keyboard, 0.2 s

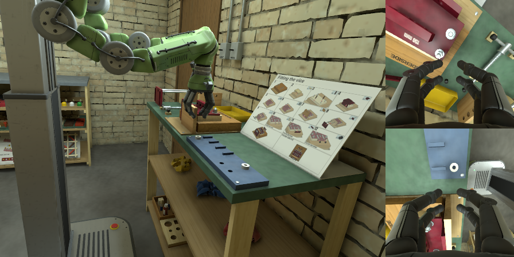R 35 204 878, -2 100 5, -94 0 -35, 27, tips 18 -22 147, 18 22 147, -18 22 147, -18 -21 146. L 50 154 1185, 0 100 0, -78 0 63, 27, tips 18 22 146, 18 -21 147, -18 -22 147, -18 22 147. Base. Camera 1153, 2 29 96, 100 -8 0

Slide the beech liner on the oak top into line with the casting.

R> a10 f6 s5 i5 j2
